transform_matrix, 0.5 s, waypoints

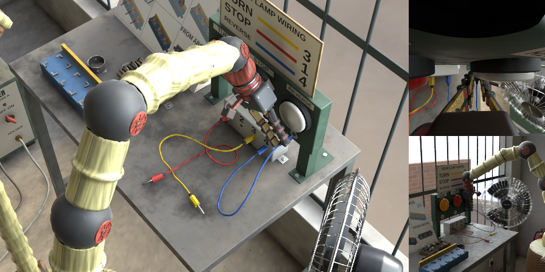R 641 134 1002, 30 -40 -86, 16 -87 47, 15. Camera -30 -650 2345, 30 52 -80, 86 -51 0
matrix: 0.939 0.160 0.305 0.641 0.280 -0.870 -0.405 0.134 0.201 0.465 -0.862 1.002; gripper: 0.015

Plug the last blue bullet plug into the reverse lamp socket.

matrix: 0.937 0.157 0.313 0.660 0.281 -0.870 -0.405 0.136 0.209 0.468 -0.859 1.002; gripper: 0.000
